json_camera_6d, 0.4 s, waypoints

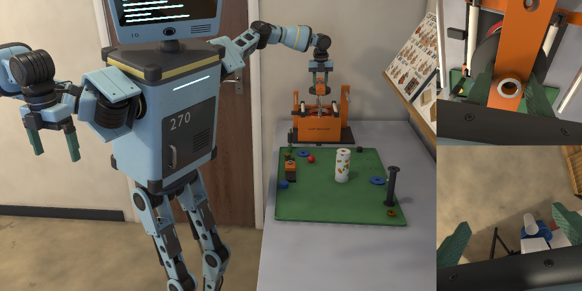R -390 17 947, 8 90 43, 90 12 -41, 110. L 492 -290 1896, 7 90 43, 98 1 -20, 40. Base. Camera 1627, -7 -90 -43
{"right": {"position": [-0.390, 0.017, 0.947], "rotation": [0.419, -0.419, 0.805, 0.905, 0.119, -0.409], "gripper": 0.110}, "left": {"position": [0.492, -0.290, 1.896], "rotation": [0.183, -0.432, 0.883, 0.980, 0.013, -0.197], "gripper": 0.040}, "base": [0.000, 0.000, 0.000]}

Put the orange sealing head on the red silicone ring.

{"right": {"position": [-0.391, 0.018, 0.946], "rotation": [0.419, -0.418, 0.806, 0.905, 0.119, -0.409], "gripper": 0.110}, "left": {"position": [0.492, -0.285, 1.899], "rotation": [0.175, -0.429, 0.886, 0.982, 0.013, -0.187], "gripper": 0.028}, "base": [0.001, 0.000, -0.001]}
